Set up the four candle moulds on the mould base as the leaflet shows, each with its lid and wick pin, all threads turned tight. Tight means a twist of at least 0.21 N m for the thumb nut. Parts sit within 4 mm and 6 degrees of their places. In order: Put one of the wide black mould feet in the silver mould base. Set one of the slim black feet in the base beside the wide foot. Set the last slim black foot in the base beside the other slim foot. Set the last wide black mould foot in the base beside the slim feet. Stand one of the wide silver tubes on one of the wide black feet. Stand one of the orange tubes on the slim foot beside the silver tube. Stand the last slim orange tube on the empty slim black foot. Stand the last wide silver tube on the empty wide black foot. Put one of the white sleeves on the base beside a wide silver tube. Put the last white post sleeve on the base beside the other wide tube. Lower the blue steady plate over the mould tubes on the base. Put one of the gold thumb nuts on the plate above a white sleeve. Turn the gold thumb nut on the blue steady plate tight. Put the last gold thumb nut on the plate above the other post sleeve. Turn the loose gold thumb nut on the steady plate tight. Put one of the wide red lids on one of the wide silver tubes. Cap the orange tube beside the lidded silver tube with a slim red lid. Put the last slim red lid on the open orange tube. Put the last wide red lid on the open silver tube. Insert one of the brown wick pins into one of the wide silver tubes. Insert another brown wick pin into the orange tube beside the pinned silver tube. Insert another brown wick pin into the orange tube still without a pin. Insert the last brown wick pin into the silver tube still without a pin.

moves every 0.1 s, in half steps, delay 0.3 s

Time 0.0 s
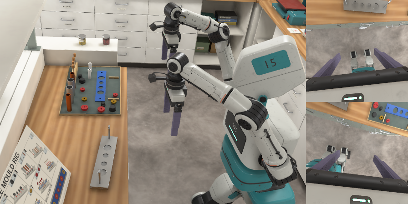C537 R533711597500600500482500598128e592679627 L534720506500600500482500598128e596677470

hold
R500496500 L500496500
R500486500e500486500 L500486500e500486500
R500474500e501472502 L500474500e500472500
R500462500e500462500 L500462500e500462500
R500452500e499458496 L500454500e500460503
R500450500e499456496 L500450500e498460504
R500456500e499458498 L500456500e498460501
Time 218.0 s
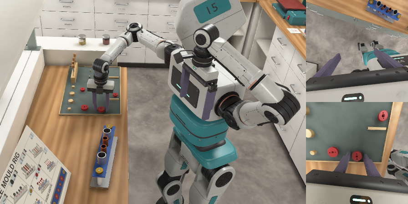C537 R454790607500600500600500497051e493706670 L550683484500600500453500588128e606650447

R500500500500500500490
R500500500500500500490
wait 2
R502478496
R503454488
R507440464
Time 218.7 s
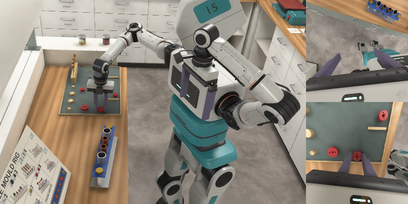C537 R454790607500600500600500497036e492706670 L550683484500600500453500588128e606650447

R511434440e465486472 Le498500501
R514438425
R518444417
R520452413
R518456410
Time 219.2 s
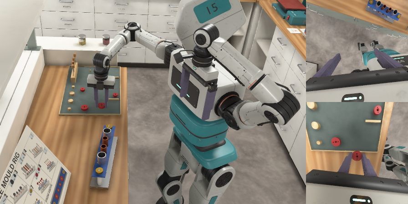C537 R456776598499600500600501497036e489704667 L550683485500600500453500588128e606650447

R519460408
R520460405e454474422
R520464405
R520466405
R520470405
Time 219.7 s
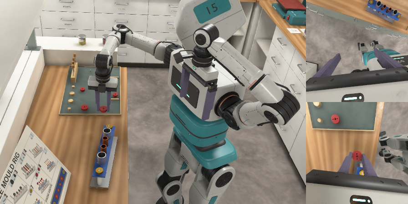C537 R461763573500600501600500497036e475700649 L550683484500600500453500588128e606650447

R520476405
R519488411
R516500424
R510514449
R505524473
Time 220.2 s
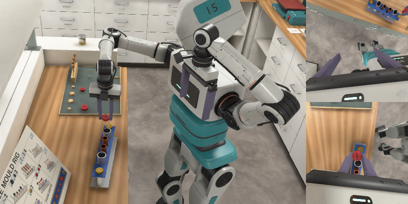C537 R467755545500600501600500497036e465693619 L550683484500600500453500588128e606650447

R501518492
hold
R500500500
hold
hold
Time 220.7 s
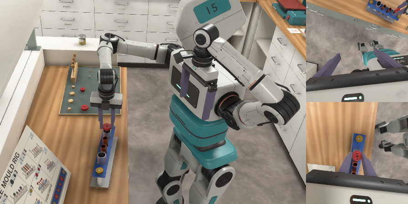C537 R469759537500600500600500497036e464695612 L550683484500600500453500588128e606650447

R500506500
R500512500
R500512500
R500508500
R500508500
R500510500
R500510500
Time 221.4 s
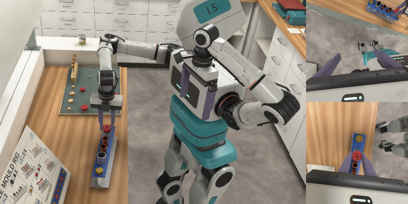C537 R469761537500600500600500497036e464696612 L550683484500600500453500588128e606650447

R500508500
hold
hold
R500502500500502500515
hold
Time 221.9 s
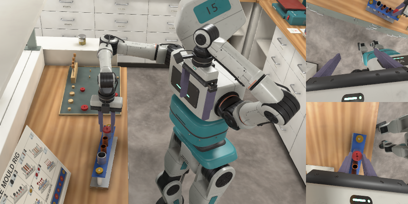C537 R469763537500600500600500497036e464697612 L550683484500600500453500588128e606650447

hold
hold
hold
hold
R501476502e502482499
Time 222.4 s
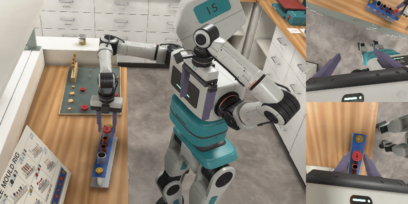C537 R469763537500600500600500496051e464697612 L550683484500600500453500588128e606650447

R501452507e503470508
R501442527
R500446551
R500464577
R500484597
R501502604
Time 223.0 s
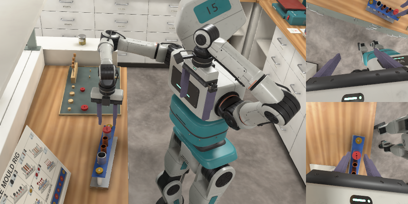C537 R469754541499600500600501496051e464692615 L550683484500600500453500588128e606650447

R501514604502500499489
R502524603
R501528601
R501528601
R501528601
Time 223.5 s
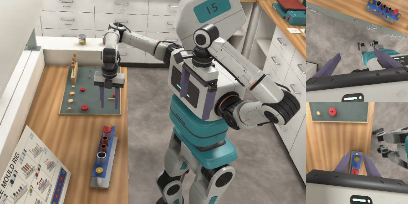C537 R469753571499600500600500496040e473695646 L550683484500600500453500588128e606650447

R503530600
R501532598
R500532600
R500532600
R501534598
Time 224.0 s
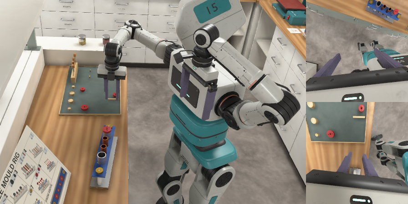C537 R469760596500600500600500496040e488701666 L550683484500600500453500588128e606650447

R501536598e591514540 Le500500500
R500540597e586514531
R499544592e576506522
R502548583e562500514
R501548566e545500508
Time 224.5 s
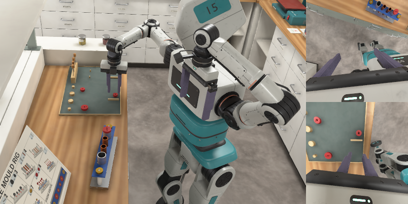C537 R469770623500600500600500496040e513704682 L550683484500600500453500588128e606650447

R501544543e522498503
R500536523e511498501
R499520508e503502500
R498506501500500500500
hold
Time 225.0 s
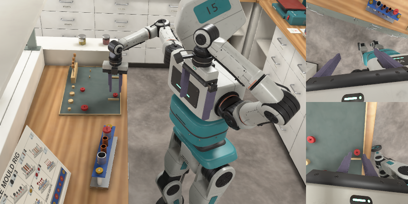C537 R469783641500600500600500496040e528705686 L550683485500600500453500588128e606650447

hold
R502510499
R502522499
R500522500
R500516500500500500460
R500510500
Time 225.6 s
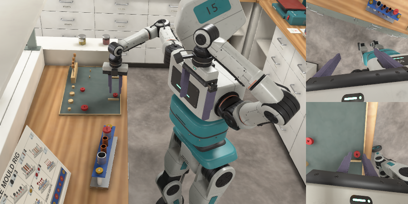C537 R469785642500600500600500496040e529705686 L550683484500600500453500588128e606650447

hold
R500502500
hold
hold
hold
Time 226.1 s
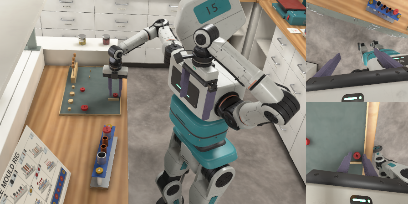C537 R469789641500600500600500496034e528705685 L550683484500600500453500588128e606650447

hold
R500478497
R500454490
R499436470
R499428450
R498434430
R497446416
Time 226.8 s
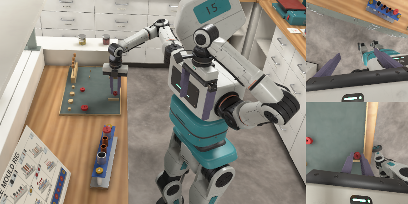C537 R469784640500600500600500496026e528705685 L550683485500600500453500588128e606650447

R498458407
R500464403
R499470402
R497476400
R499480399e410486438
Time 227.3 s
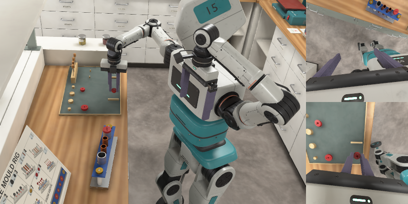C537 R469768621500600501600500496026e513704681 L550683484500600500453500588128e606650447

R499480399e415480432
R499480399e420480421
R497482400e428480419
R497482400
R499480399
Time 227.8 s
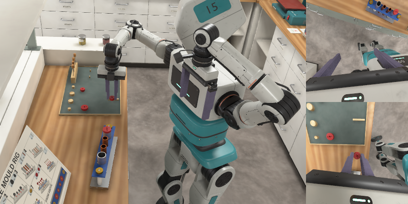C537 R469761593500600501600500496026e487700665 L550683485500600500453500588128e606649447

R499482399
R499482399
R497484400
R496486398
R498490397e484482403
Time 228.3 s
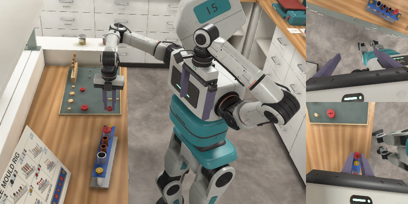C537 R469756565500600501600500496026e470695639 L550683484500600500453500588128e606650447

R499496399
R498506410
R498516423
R497524448
R499528473
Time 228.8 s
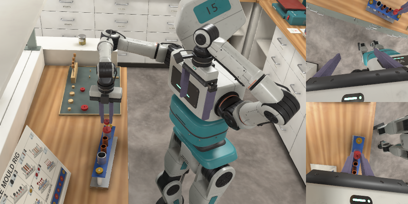C537 R469752537501600501600499496026e464691611 L550683484500600500453500588128e606650447

R500518490
hold
hold
R498506501
R498510501
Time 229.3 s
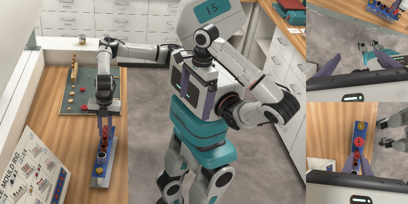C537 R468758525500600500600500496026e464694599 L550683484500600500453500588128e606650447

R500512500
R501510502
R501508502
R500508500
R499510498
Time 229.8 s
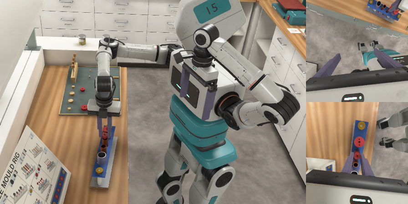C537 R468760525500600500600500496026e464695600 L550683484500600500453500588128e606650447

R499508498
R500504500
hold
hold
R500500500500500500514
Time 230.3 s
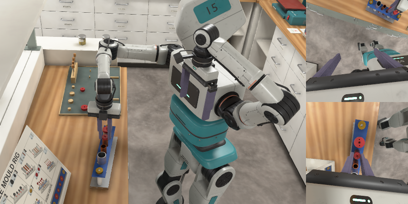C537 R468762525500600500600500496026e464696600 L550683484500600500453500588128e606650447

hold
hold
hold
hold
hold
R501476504
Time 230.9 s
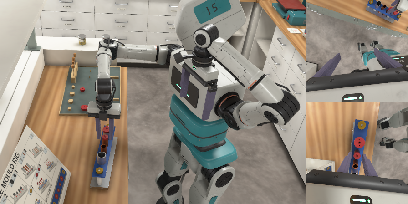C537 R468762525500600500600500496040e464696600 L550683484500600500453500588128e606650447

R500454513
R498454540
R499468570
R496482592
R495496603
R492506606
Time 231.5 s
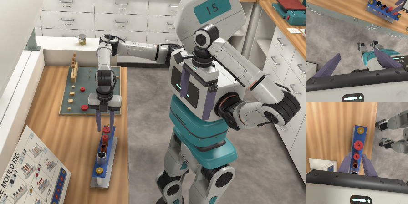C537 R468754531500600500600500496040e464693604 L550683484500600500453500588128e606650447

R489512606
R485518606e531512600
R481520605e539510597
R477520603
R475520601
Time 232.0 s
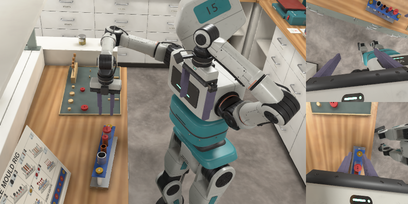C537 R466754559500600499600500496040e467694631 L550683484500600500453500588128e606650447

R473522601
R470522600
R464520600
R460520598
R456520596
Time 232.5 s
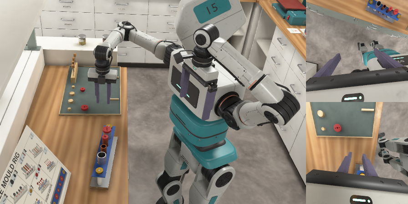C537 R459760587500600499600500496040e480699657 L550683484500600500453500588128e606650447

R455520594
R454520593
R451522593
R447524591
R444526587
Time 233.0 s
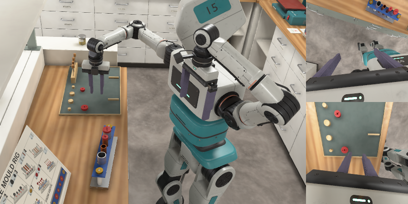C537 R447766614500600500600500496040e494702671 L550683484500600500453500588128e606650447

R442530584
R441536580
R446540571
R453544557
R469542538
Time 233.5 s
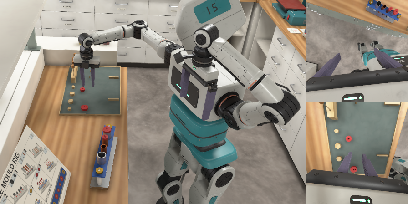C537 R432773639501600500600499496040e498703674 L550683484500600500453500588128e606650447

R482536516
R492520503
R497506500
hold
hold
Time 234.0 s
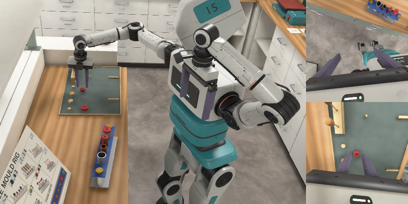C537 R423784650501600500600499496040e494705671 L550683484500600500453500588128e606650447

R502514499
R500526500
R500526500
R500520500500500500460
R500512500
hold
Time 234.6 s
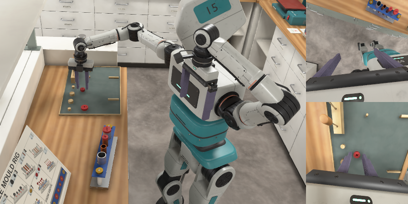C537 R423787650500600500600500496040e493705670 L550683484500600500453500588128e606650447

R500502500
hold
hold
hold
hold
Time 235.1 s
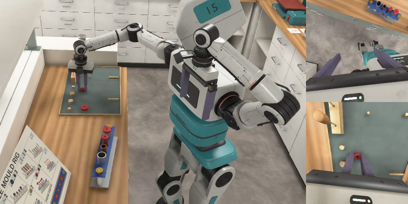C537 R422790650500600500600500496026e493706670 L550683484500600500453500588128e606650447

R504480489
R510460471
R518452442
R525458419
R528462404
R533468400
R533470400
